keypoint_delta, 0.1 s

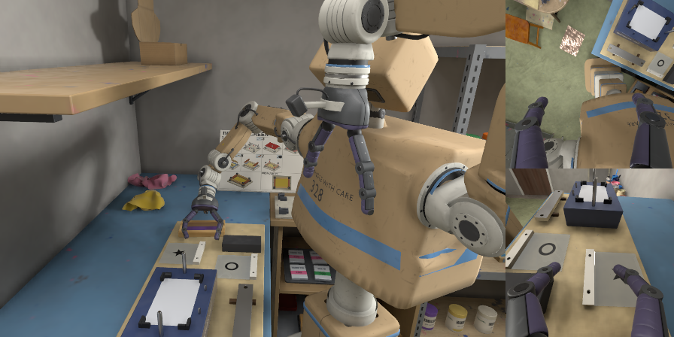R -158 574 988, -3 56 -83, -100 -1 4, 82, tips 0 -53 146, 0 45 146. L 129 192 487, 0 100 0, -39 0 92, 126, tips 0 75 146, 0 -74 147. Base. Camera 644, 1 33 95, 100 -2 0

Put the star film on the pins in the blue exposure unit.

R500500500482502501517502500t500508500i500488500 L500500500 B500500500
